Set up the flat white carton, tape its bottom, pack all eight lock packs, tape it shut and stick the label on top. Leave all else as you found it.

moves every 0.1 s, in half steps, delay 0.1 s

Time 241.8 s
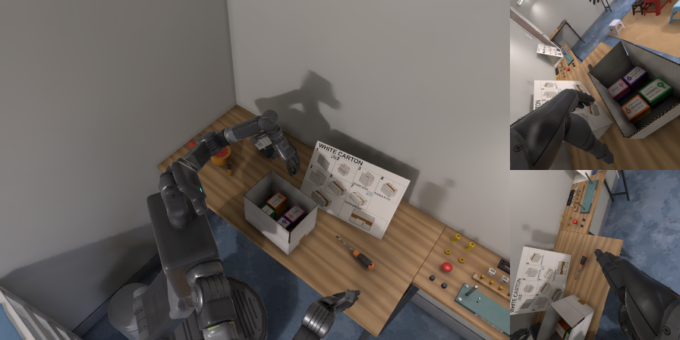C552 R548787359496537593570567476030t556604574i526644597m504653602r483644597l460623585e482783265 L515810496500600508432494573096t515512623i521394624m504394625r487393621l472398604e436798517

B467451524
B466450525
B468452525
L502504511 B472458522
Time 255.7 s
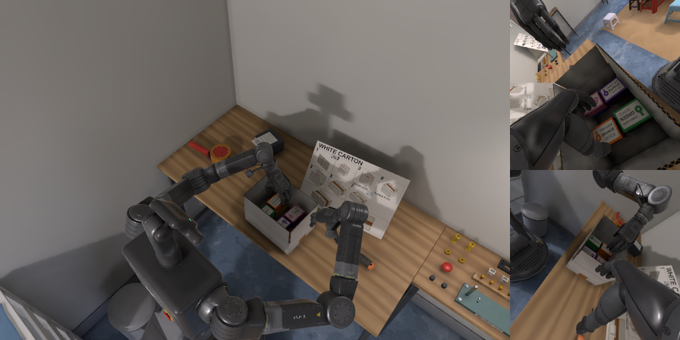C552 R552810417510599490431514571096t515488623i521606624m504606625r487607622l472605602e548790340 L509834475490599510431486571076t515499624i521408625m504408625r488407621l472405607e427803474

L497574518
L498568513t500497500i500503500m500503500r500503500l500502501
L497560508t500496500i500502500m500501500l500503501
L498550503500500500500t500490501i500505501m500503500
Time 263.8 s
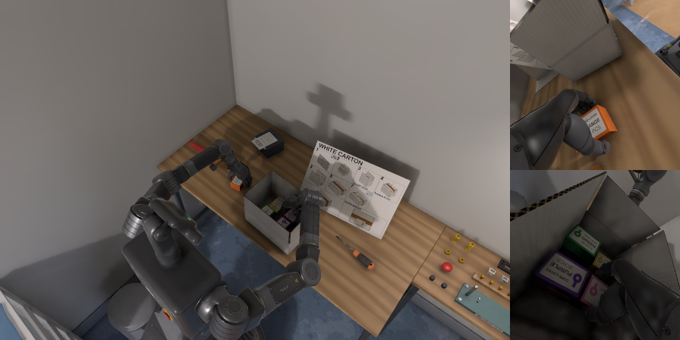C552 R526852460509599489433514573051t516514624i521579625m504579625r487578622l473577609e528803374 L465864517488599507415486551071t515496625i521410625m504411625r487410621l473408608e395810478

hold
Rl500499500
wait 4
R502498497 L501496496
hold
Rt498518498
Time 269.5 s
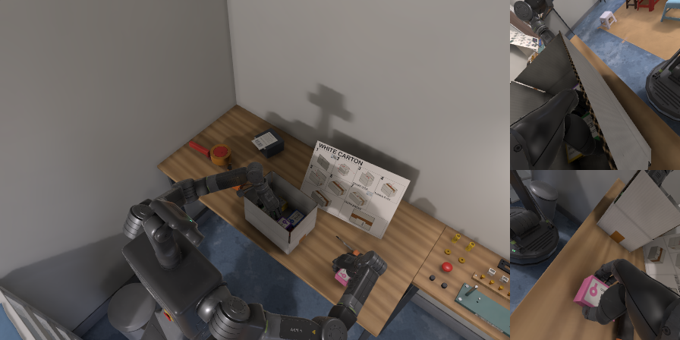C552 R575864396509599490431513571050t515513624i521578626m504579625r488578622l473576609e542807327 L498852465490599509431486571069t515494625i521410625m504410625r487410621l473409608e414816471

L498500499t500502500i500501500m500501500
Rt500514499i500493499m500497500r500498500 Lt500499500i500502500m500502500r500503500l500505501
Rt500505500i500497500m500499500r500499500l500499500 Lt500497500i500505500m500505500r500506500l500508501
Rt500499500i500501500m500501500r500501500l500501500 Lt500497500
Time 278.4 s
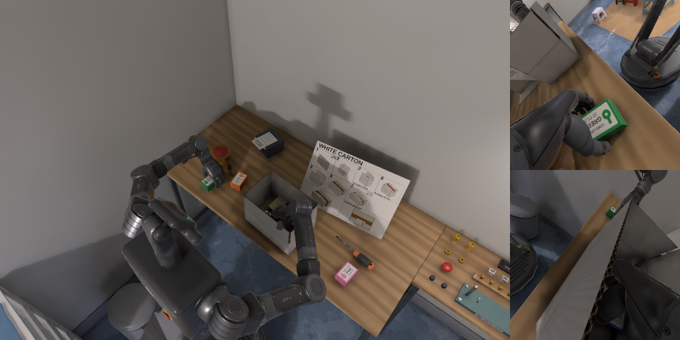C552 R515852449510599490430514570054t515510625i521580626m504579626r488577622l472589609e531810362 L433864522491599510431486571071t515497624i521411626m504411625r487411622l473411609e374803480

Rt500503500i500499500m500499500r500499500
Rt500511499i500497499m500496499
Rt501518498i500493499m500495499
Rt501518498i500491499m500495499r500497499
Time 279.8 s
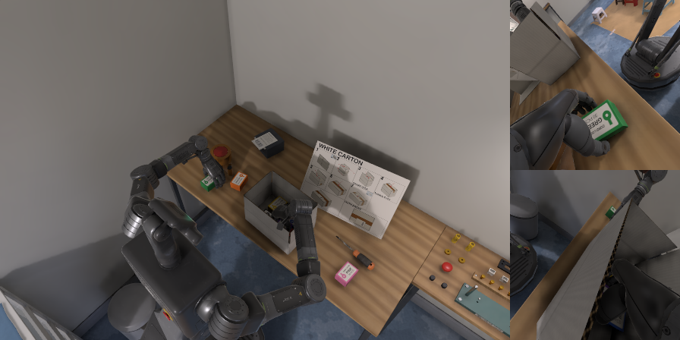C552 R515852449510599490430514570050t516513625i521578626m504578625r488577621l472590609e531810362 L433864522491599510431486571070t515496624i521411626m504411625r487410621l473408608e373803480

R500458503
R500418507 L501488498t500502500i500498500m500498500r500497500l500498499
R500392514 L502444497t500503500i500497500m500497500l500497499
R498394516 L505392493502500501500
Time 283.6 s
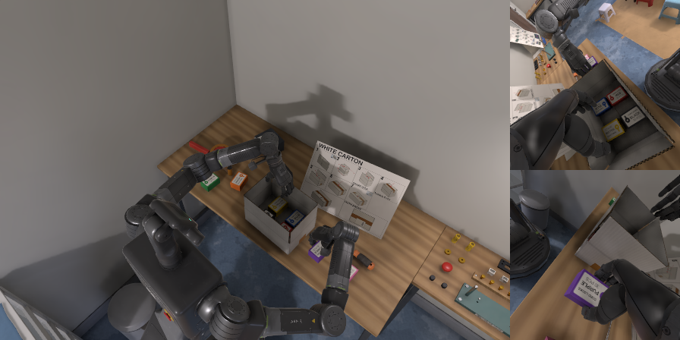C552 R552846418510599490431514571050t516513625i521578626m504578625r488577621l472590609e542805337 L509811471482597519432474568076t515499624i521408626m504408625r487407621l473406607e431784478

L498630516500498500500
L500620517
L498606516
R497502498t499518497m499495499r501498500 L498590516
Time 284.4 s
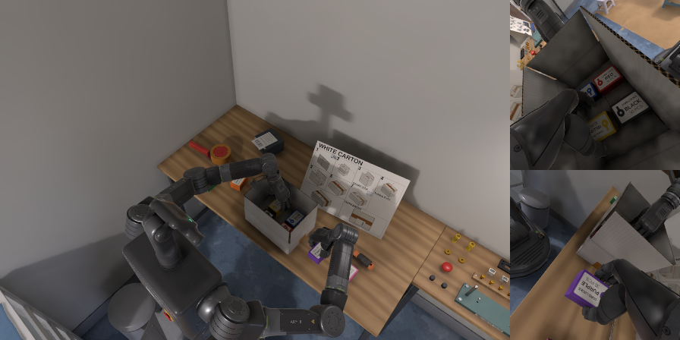C552 R552852418510599490431514571050t515513624i521578626m503578625r488577622l472590609e541808337 L509850477481597518431474567076t515499624i521408626m504408625r487407621l473406607e428802473

R498556499 L497558505t500495500i500501500m500501500l500503501e501518488
R498546499t500513499i500492499m500496499r500498500 L496550502t500490500i500504500m500502500r500505500l500506502
R497526500t500504500i500497500m500499500r500499500 L498530499t500495500i500504500m500504500r500504500l500503501
Rt500499500i500501500m500501500r500501500 Lt500495500i500504500m500505500r500505500l500507501
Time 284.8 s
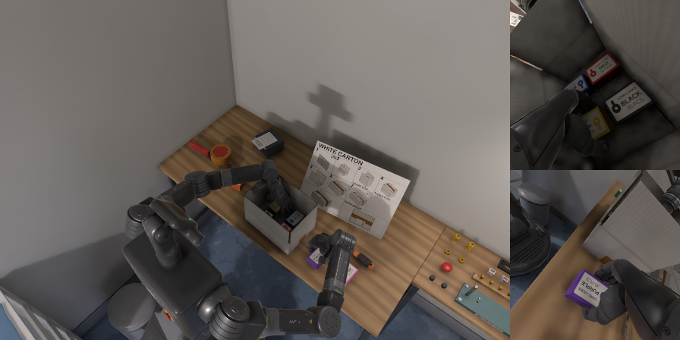C552 R552862418510599490431514571050t515513624i521578626m503578625r488577622l472590609e539811337 L509860478481597518430474567069t515493624i521410626m504410625r487411621l473409609e429804472

R498498499t500499500i500502500r500502500l500501499 L498498499501500498500t500495500i500504500m500505500r500505500l500505500
Rt500499500i500502500m500502500r500502500l500502499 Li500505500m500505500r500505500l500504500
Rt500498500i500502500m500503500r500503500l500504499 L497498500t500496500m500505500r500505500l500504500
Rt500495500i500506500m500507500r500507500l499507498 Lt500501500i500505500m500505500r500505500l500504500
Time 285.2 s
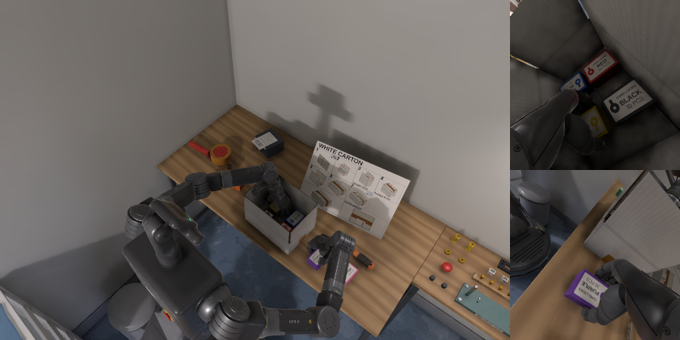C552 R552864418510599490431514571055t515510624i521580626m503580625r488579622l473589609e539812337 L509862478481597518430474567056t515487624i521416626m504416625r487417621l473416609e428805471

Rt500493500i500509500m500509500r500510500l500507497 Li500501500m499500500r500499500l500504500
Rt500496500l500505498 Lt500493500i500502500m500501500r500501500l500501500
Rm501503500l500503499 Lt500485499i500504500m500501500r500502500
Rm501501500l499501500 Lt501481497i500507499m500504499
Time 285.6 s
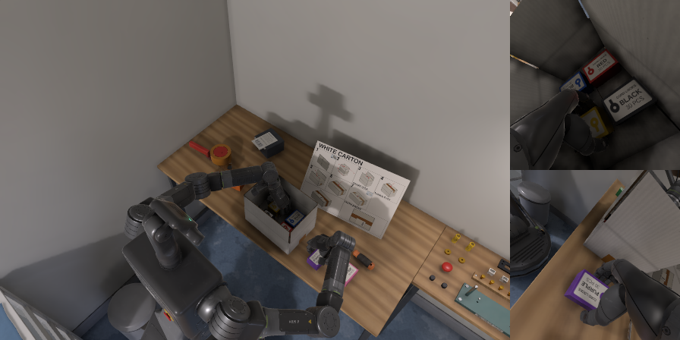C552 R552864418510599490431514571069t515504625i521588626m503588625r488589622l473595607e539812337 L509862478481597518430474567056t515488624i521418626m504418625r487419622l473420609e429805471

Rl500498501 Lt500483498i500508499m500505499
Rl500497501 Lt500483498i500510499m500507499l500502500
Rl500497501 Li500511499
Rl500497501
Lr500503500
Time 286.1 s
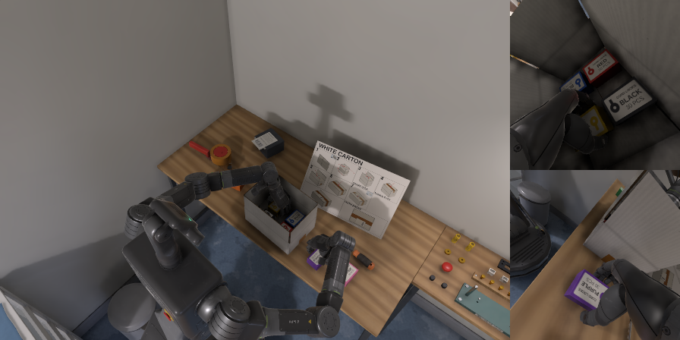C552 R552864418510599490431514571070t515504624i521589626m504589625r488590622l472592608e539812337 L509862478481597518430474567052t516485625i521418625m504418625r487419622l473422609e429805471

Rl500498501
hold
R498498499l500500501 L498498499
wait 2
L499450494
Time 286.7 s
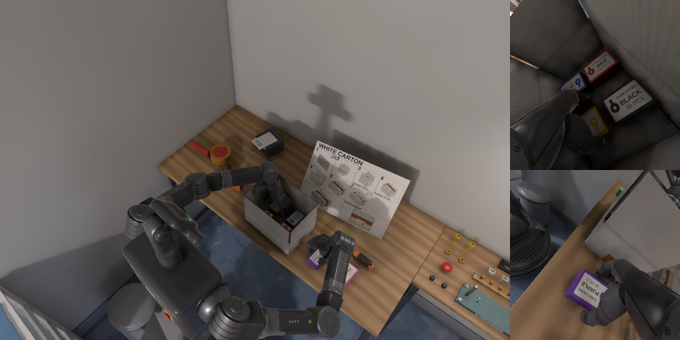C552 R552864418510599490431514571070t515504624i521589626m504589625r488590622l472590609e539812337 L509862478481597518430474567052t516485625i521418625m504418625r487419622l473422609e429805471

L498402489
L500364483
R498488499t500497500i500503500m500503500r499503500l500504498 L496360478t499483497r501503499
R496444502 L497352476500502500500e510438520
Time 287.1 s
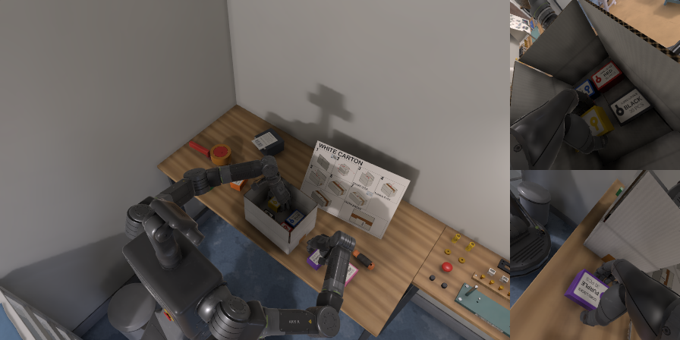C552 R552864418510599490431514571070t515504624i521589626m504589625r488590622l473590609e539811337 L509844476482597518430474567052t516485625i521418625m504418625r487419622l473422609e428798475

R494392505 L495350479e512432518
R489358509r500501500 L483358493
R483352513498500499500 L468374514499498502500
R480350518497500498500 L441406549499492502500
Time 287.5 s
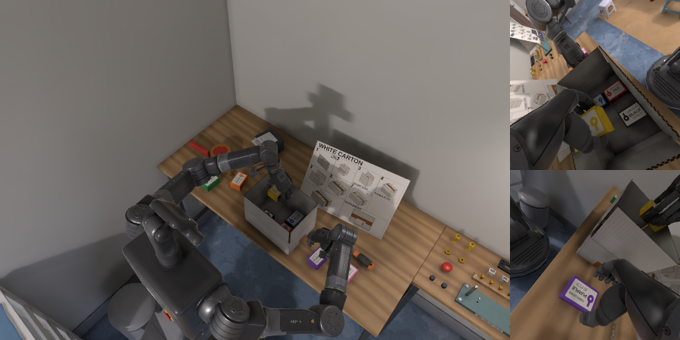C552 R551844419510599490431514571076t515501624i521592626m504592625r487592622l473590609e543804338 L508817473482596519431474567052t515485624i521419625m504418625r488419621l473422609e429786479

R475352524 L415440582498488499500
R470366532497500498500e514436552 L391472611498484499500
R459384544495498497500 L378490626500482500500
R447418563493498495500 L378510626499480502500
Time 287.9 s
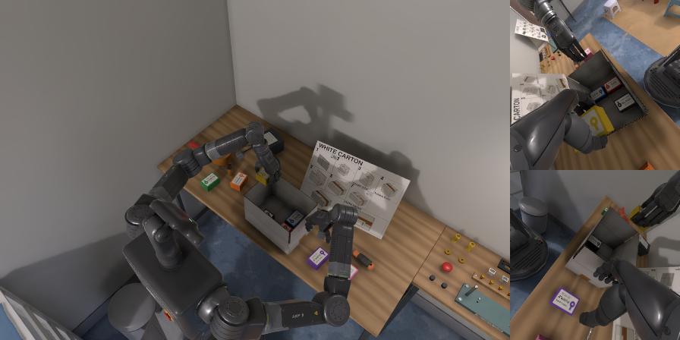C552 R547817424512599488431517570076t515501624i521592626m504592625r487593622l473590609e546792347 L491807489481597516425475562052t515485624i521419625m504418625r488419621l473422609e413783486

R433452583495500497500 L390530613499482502500e410504516
R423482600493500495500 L413564590502486501500
R417498613495500494500 L433594570502488501500
R411508618495498494500 L452626547502492501500
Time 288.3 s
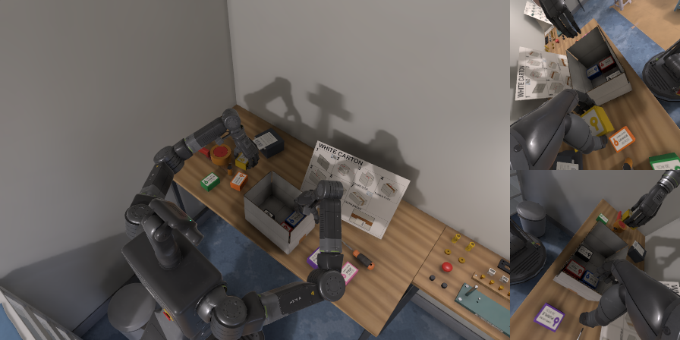C552 R536809438514598485431521570076t515501624i521592626m504592625r487593622l473590609e542787361 L473812509479597514419475554052t515485624i521419625m504418625r488419621l473422609e400785488

R415508612496498495500 L463632535500492500500
R443504572498500496500 L478592516
R477500528
L501498496503500500500
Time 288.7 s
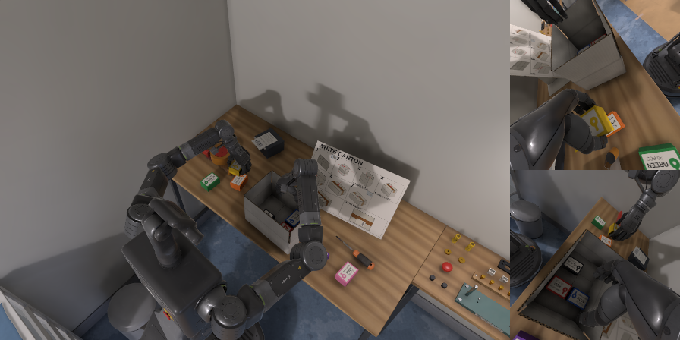C552 R520810459518597481431526568076t515501624i521592626m504592625r487593622l473590609e530782381 L465836517478597512417475549052t515485624i521419625m504418625r488419621l473422609e393794486

R503498492
R501500496
hold
hold
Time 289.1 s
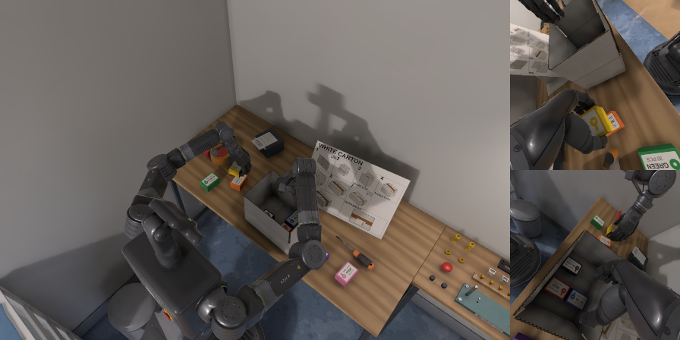C552 R521810459518597481432526568076t515501624i521592626m504592625r487593622l473590609e530783381 L465836516478597513417474549052t515485624i521419625m504418625r488419621l473422609e392794486

R498500499 L500498497
hold
hold
hold
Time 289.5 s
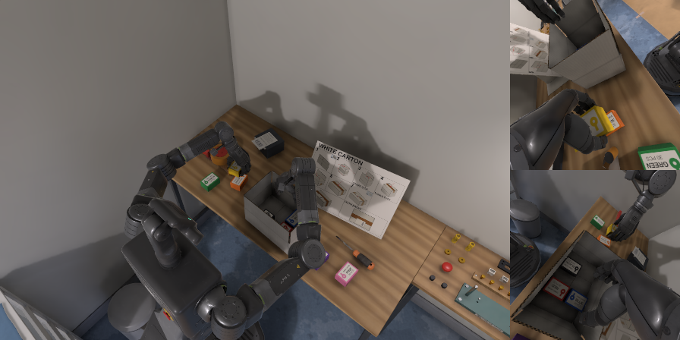C552 R520811460518597481432526568076t515501624i521592626m504592625r487593622l473590609e530783381 L465836517478597513417474549052t515485624i521419625m504418625r488419621l473422609e392794486

hold
hold
R507548497
R514598500
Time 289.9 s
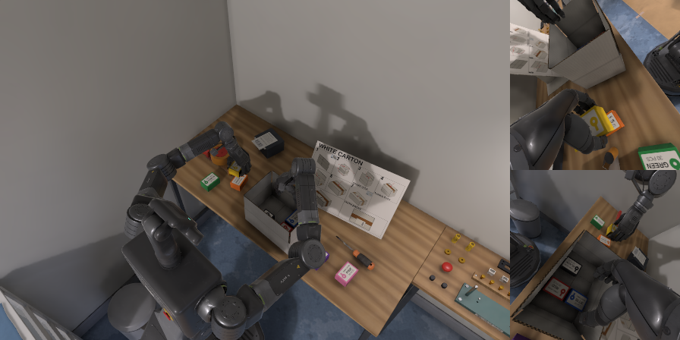C552 R520811460518597481432526568076t515501624i521592626m504592625r487593622l473590609e530783381 L465836516478597513417474549052t515485624i521419625m504418625r488419621l473422609e392794486

R520630500
R520622500e492550487
R518606498501502498500
R518590496 L500500497
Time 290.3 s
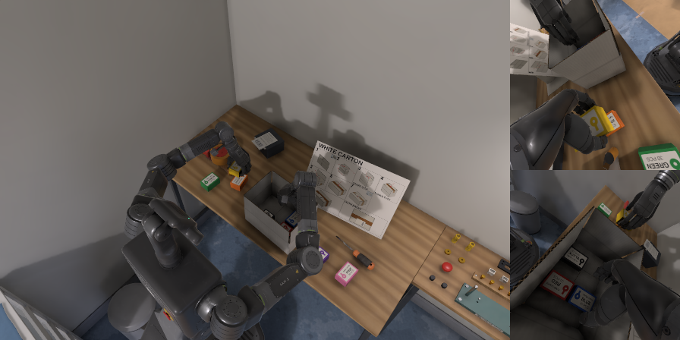C552 R524835460518597481432526568076t515501624i521592626m504592625r487593622l473590609e529792379 L465836516478597513417474549052t515485624i521419625m504418625r488419621l473422609e392794486

R517578497 L500524497
R515574496 L500552497
R513570499 L500566497
R510568497t500502500i500499500m500497500r500498500l499501500 L500564497
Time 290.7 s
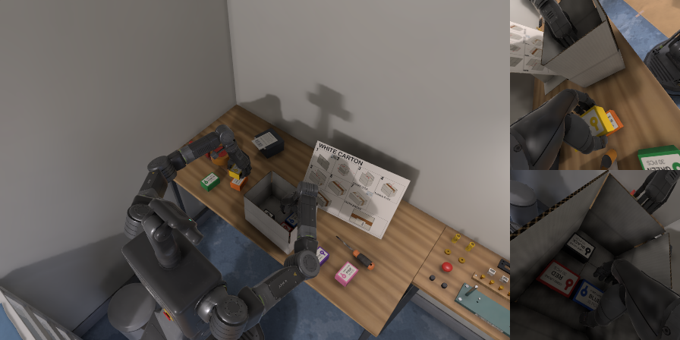C552 R527852460518597481433526569076t515501624i521592626m504592625r487593622l473590609e526800379 L465844516478597513417474549052t515485624i521419625m504418625r488419621l473422609e392797485

R504558498i500501500m500499500r500497500 L500554497
R503548495t500508501i500498500m500498500r500495500l499499500 L500546497t500487498i500507499m500505499r500502500
R502528497t500504500i500497500m500496500l500495501 L500526497t500496500i500502500m500502500r500501500
Rt500503500m500495500r500495500l500495500 Lt500501500i500499500m500499500r500499500l500499500
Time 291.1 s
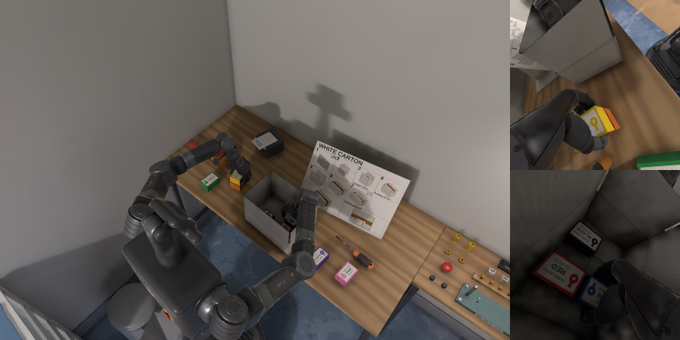C552 R528861460518597481433526569070t515506625i521591626m504590625r487589622l472589609e524803379 L465853517478597513417474549052t515486624i521419625m504418625r488419621l473422609e393800484

Rt500502500i500497500m500495500r500495500l500495500 Lt500501500i500498500m500498500r500498500l500498500
Rt500503500i500497500m500495500r500495500l500496500 Lt500501500i500498500m500498500r500497500l500497500
Ri500497500m500495500r500495500l500495500 Lt500501500i500498500m500497500r500497500l500497500
Rt500503500i500497500m500495500r500495500l500495500 Lt500506500i500495500m500495500r500495500l500493500
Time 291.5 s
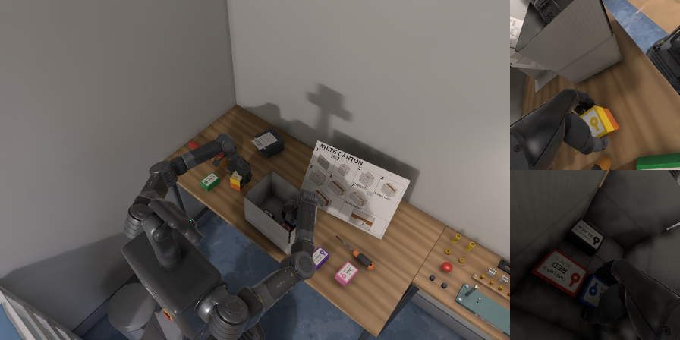C552 R528862460518597481432526569061t515509625i521587626m504583626r487582622l473582609e523803379 L465854517478597513417474549058t516488625i521416625m504416625r488416621l473419609e393801483

Rt500503500i500496500m500495500r500495500l500495500 Lt500508500i500494500m500494500r500494500l500492500
Rt500499500m500495500r500495500l500495500 Li500496500m500496500
Ri500496500m500500499r500500499l500495500
Ri500496500r500501500l500495500 Ll500498499
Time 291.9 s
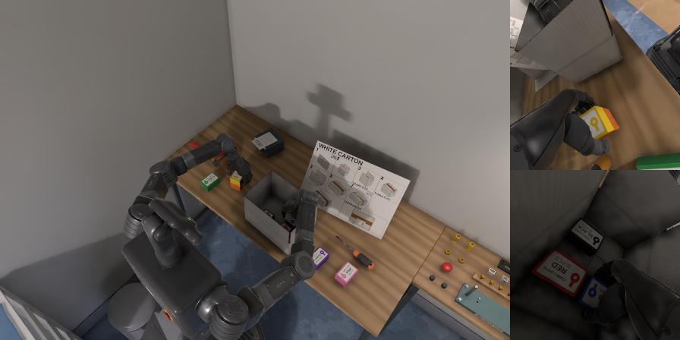C552 R528862460518597481432526569058t515508625i521582626m504579626r487578622l473575609e523803379 L465854516478597513417474549070t516496625i521411625m504410625r488411621l473411609e393801483

Rt500500499i500496500l500495500 Lt499500500
Ri500495500l500495500
Ri500495500l500501500
Rt499500500i500498499
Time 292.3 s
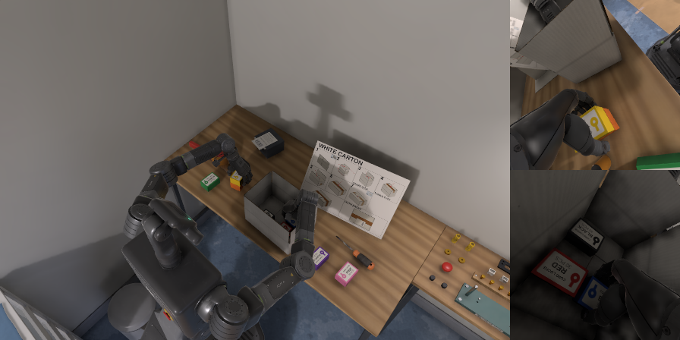C552 R528862460518597481433526569058t516507624i521578626m504581625r487579622l472571609e523803379 L465854517478597513417474549071t515496625i521411625m504410625r488411621l473409608e393801483

Rt500510500i500497499m500499500r500499500l500505500
Rt501517499i500494499m500497500r500498500
Rt501521498i500491499m500496500r500497499
Ri500488499
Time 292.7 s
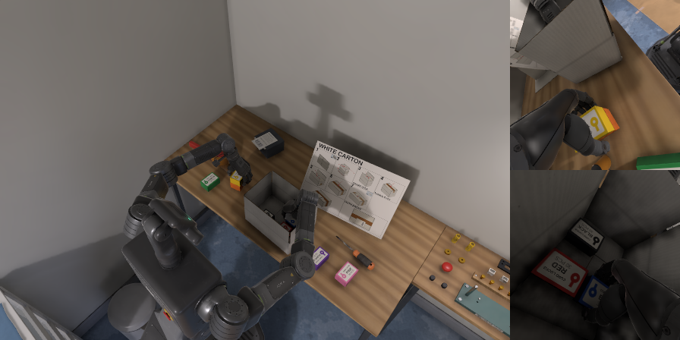C552 R528862460518597481433526569053t515511624i521579625m504579625r487578622l472576609e523803379 L465854516478597513417474549071t515496625i521411625m504410625r488411621l473409608e393801483

Rt501518498i500486498m500495499r500497500l500499500
Rr500498500
Rm500495499
Rr500498500
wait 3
R501496496 L501496496
hold
R501496496
